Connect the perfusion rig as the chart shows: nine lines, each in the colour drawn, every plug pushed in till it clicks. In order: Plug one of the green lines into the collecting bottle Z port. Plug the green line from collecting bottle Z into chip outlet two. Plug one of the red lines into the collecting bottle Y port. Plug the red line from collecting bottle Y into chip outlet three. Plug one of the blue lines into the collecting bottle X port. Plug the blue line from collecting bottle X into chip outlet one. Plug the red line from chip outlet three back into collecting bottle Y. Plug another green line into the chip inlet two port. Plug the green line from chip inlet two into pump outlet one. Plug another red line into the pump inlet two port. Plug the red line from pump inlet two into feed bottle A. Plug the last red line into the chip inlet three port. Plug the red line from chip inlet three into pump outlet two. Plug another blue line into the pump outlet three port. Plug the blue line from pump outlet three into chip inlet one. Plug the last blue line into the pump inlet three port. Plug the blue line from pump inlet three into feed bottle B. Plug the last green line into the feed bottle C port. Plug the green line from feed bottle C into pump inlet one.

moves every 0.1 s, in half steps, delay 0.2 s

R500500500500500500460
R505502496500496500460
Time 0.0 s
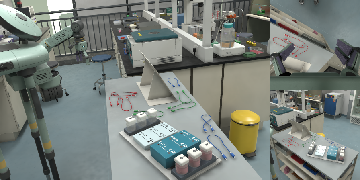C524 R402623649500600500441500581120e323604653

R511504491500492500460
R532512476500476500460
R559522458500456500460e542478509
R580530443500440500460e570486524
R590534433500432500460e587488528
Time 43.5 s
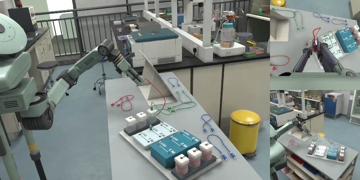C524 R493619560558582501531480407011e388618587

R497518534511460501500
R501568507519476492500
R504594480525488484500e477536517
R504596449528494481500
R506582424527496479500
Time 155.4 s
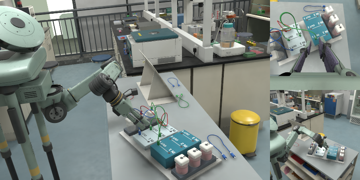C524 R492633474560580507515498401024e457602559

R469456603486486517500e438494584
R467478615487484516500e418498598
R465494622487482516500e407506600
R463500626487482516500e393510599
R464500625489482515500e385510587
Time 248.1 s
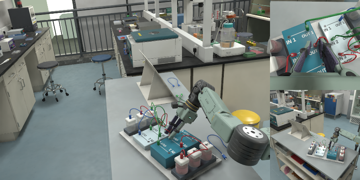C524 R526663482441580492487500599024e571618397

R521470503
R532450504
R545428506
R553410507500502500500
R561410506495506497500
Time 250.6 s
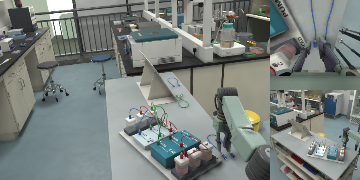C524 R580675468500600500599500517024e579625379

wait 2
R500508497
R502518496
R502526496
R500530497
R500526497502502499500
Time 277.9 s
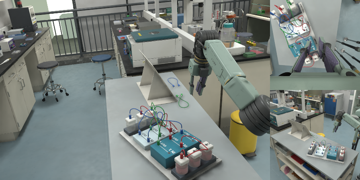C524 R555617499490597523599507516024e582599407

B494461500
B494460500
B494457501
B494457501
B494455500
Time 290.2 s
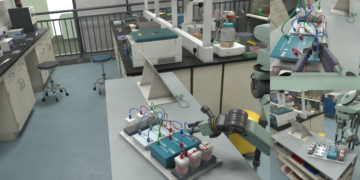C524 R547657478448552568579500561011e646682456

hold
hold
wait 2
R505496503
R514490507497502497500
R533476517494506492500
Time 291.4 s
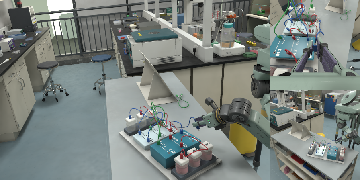C524 R559648484459563566584497555011e650670451

R562444542490512488500e525420484
R555442546489512493500
R550442547489510499500
R546442548490508501500
R543444547491508502500
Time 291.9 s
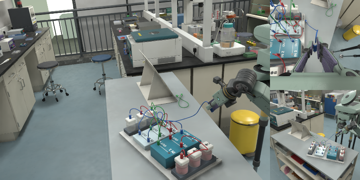C524 R577632496473575561589495545011e656649446

R540444547490508503500
R538446544490506503500
R535452541491506502500
R525468529
R512484514500502500500
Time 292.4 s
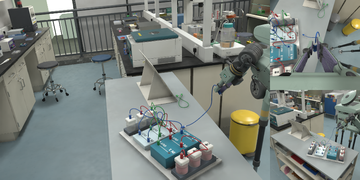C524 R587618508474580554592502540011e657635446

R504494505
hold
R500500500
hold
hold
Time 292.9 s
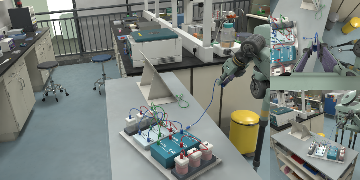C524 R589616510475580554592502540011e657633446

hold
hold
hold
hold
hold
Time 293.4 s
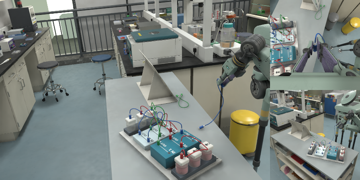C524 R589616510475580554592502539011e657633446

hold
hold
hold
hold
hold
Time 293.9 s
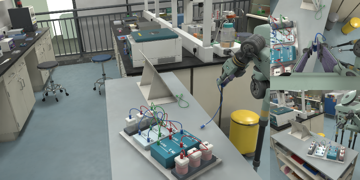C524 R589616510475580554592502539011e657633446

hold
hold
hold
hold
hold
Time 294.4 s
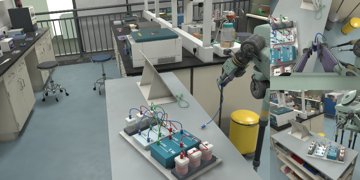C524 R589616510475580554592502539011e657633446

hold
hold
hold
hold
hold
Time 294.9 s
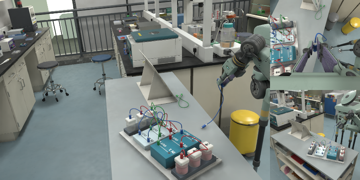C524 R589616510475580554592502539011e657633446

hold
hold
hold
hold
hold
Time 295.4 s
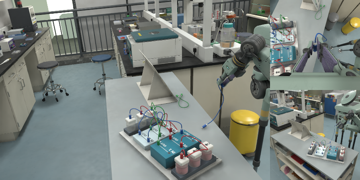C524 R589616510475580554592502539011e657633446

hold
hold
hold
hold
hold
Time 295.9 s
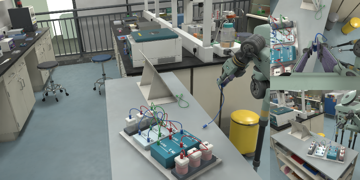C524 R589616510475580554592502539011e657633446

hold
hold
hold
hold
hold
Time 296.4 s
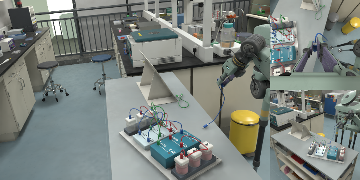C524 R589616510475580554592502539011e657633446

hold
hold
hold
hold
hold
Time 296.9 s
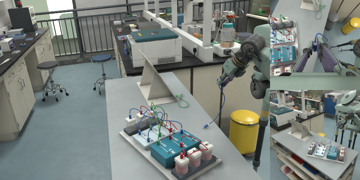C524 R589616510475580554592502539011e657633446

hold
hold
hold
hold
hold
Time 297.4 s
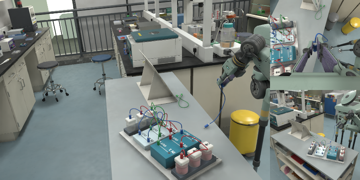C524 R589616510475580554592502539011e657633446

hold
hold
hold
hold
hold
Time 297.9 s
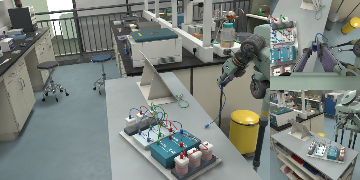C524 R589616510475580554592502539011e657633446

hold
hold
hold
hold
hold
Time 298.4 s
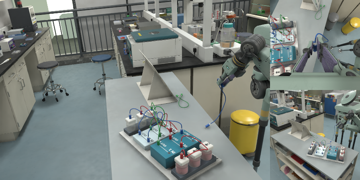C524 R589616510475580554592502539011e657633446

hold
hold
hold
hold
hold
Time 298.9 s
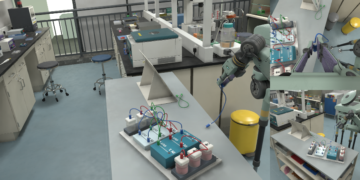C524 R589616510475580554592502539011e657633446

hold
hold
hold
hold
hold
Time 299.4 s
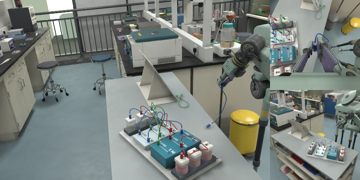C524 R589616510475580554592502539011e657633446

hold
hold
hold
R499502490
R499506477e513508500
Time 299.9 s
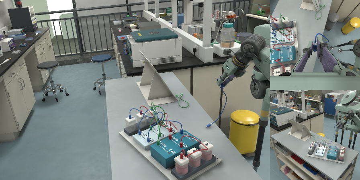C524 R589616510475580554592502539011e657633446

R497514447501500502500e544504502
R497522419e562500505
R495528399503500503500e572490510
R493534390503500503500e569484513
R490544390505500503500e546504508
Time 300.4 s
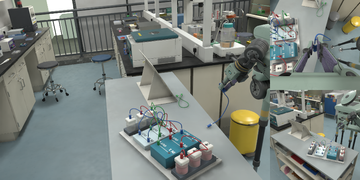C524 R588619496474579555592502539011e668634447

R487554395511500504500e528516505
R482564402514500504500e514524501
R477568412515500503500e495538497
R461566436517500504500e471552493
R443562467518500506500e457554492
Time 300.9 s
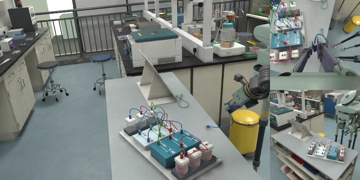C524 R585633468472572563592501539011e675639448

R420556502519502507500e448552494
R404550529521500509500e438548495
R398540547518500509500
R402532555514498507500
R413526555510498505500
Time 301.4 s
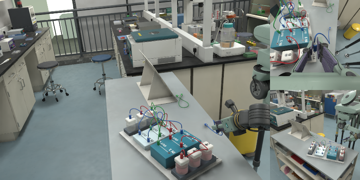C524 R566648466469557576593499538011e660652447

R429522552
R456524538
R480526520
R494518508
R497510503
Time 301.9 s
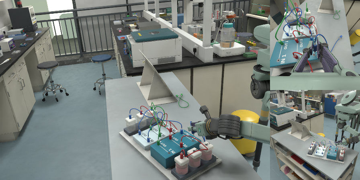C524 R548656478467552579592500538011e650658447

R500504500
R500502500
hold
hold
hold
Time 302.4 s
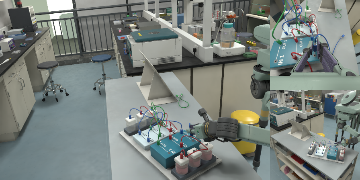C524 R548657478467552579592500539011e650659448

R500510497501500502500
R502520493504500502500
R503520495
R502512499
R502510499
R502510496
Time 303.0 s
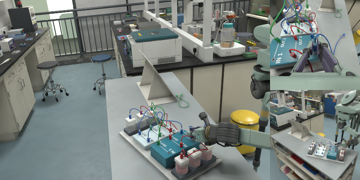C524 R548661477467550580592500539011e651662448

R502506493
R504502489499500498500
R505500485492500497500
R505500485484500493500
R504502489470500486500
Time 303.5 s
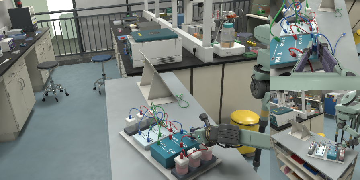C524 R549661476467551579592500538012e651661448

R502502493459500483500
R500502497455500481500
R500502500456500482500e486418496
R500502500471500488500
hold
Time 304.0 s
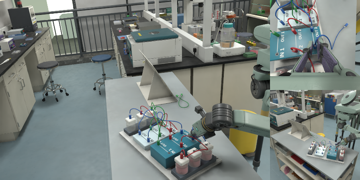C524 R549660475477580555593500538012e648643446

hold
R502504496499500498494
R502504496499500498494
R500504497499498498494
hold
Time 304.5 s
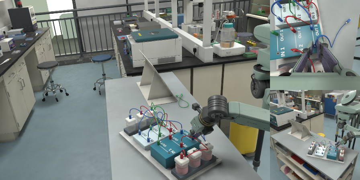C524 R549660475478581554593500538011e648641446

hold
R502508496
R502516496
R500524494
R500528494
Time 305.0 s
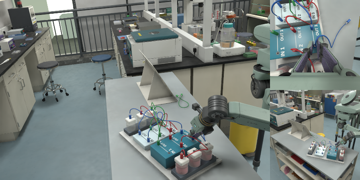C524 R549661475477581555592500538011e648641446

R500528494
hold
hold
R500512497
R500504497496500498513
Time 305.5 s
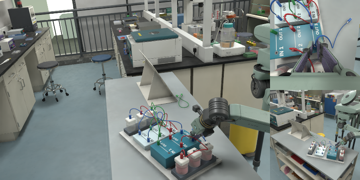C524 R549662475477580555592500539011e648643446

R500502497
hold
hold
R500498500
R500494497
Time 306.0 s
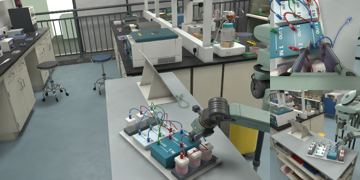C524 R549662475477581554592501539024e649642446

R503486492
R509468482
R512448474500500497500
R517432477499492493500
R522430492500482487500
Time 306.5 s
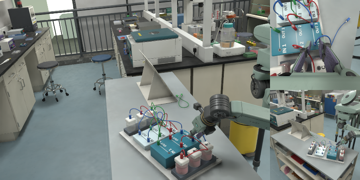C524 R551656471478582554592500539024e648638446

R530448519499464474500
R535468547499446462500e535428510
R537484565498436457500e539420514
R538488570496432459500e538416520
R536496570496430461500e535416525
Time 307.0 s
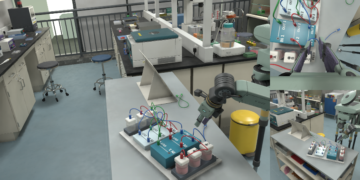C524 R560643480482589543563477574024e655620448

R535506572496426461500e521432524
R531514571494426465500e501474510
R528522573493426467500e484498500
R525528573493424470500e470502499
R524528571489422472500e465498499
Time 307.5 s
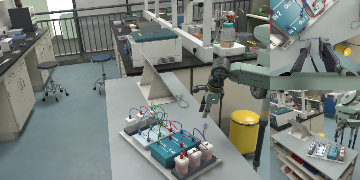C524 R568646497488595528501472596024e658608452

R526530570489422475500e456498501
R524534569489422478500e447500503
R518542564487420482500e437502503
R514550559486420483500e426508505
R512562551487428488500e427514507
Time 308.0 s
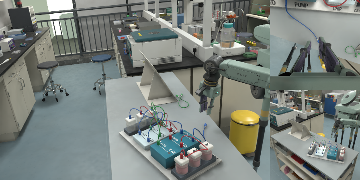C524 R574656517496600509427491568024e646607453

R509570542488440492500e436514508
R505568527493462495500e456510506
R502564514496482498500e474514501
R501544504500492500500e490512501
R501522502
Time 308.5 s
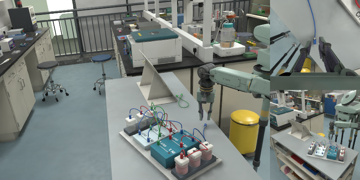C524 R576674525500600500407500536024e631610454

hold
hold
hold
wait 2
R499510498500502500500
R500520497
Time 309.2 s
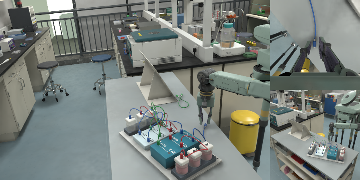C524 R576675525500600500407500536024e631611454

R500528497500502500500
R502530499
R500526500
R500518500
R500508500
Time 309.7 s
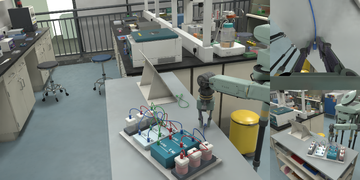C524 R576681525500600500407500537024e631614453

hold
R500502500500500500485
hold
hold
hold
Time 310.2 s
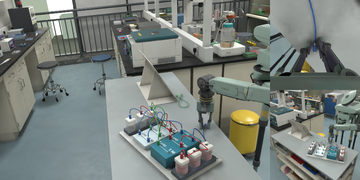C524 R576683525500600500407500537015e631614453

hold
hold
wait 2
R500490497500504500500
R498476494498512501500
R495444485501524504500
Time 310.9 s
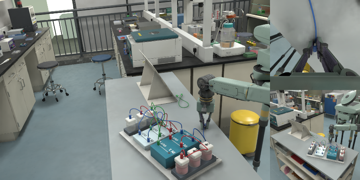C524 R576683525500600500407500537011e631614453

R492414475502536506500
R491390468501546507500e533498493
R490384467499552508500
R486384462501554510500
R481386456500554516500
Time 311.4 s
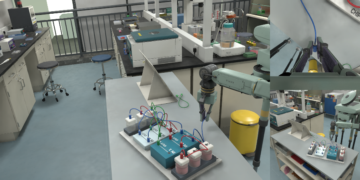C524 R574659518494600502426494567011e638613452

R471398438501554526500e540506492
R461416423500554534500e551518488
R453426411499552543500
R448430402498552547500
R446434399493550551500
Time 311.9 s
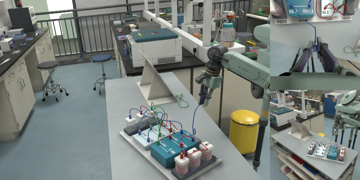C524 R565634501471595511470481593011e648618449

R447440401490546553500
R448458399489540552500
R453486401489534549500
R455524404491528545500
R459556406495522541500
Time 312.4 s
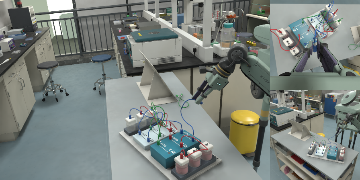C524 R552621475439576523519485597011e651639446

R461576407496518538500
R466582416496516535500
R475580440495510525500
R485580460497506515500
R493566482498502507500
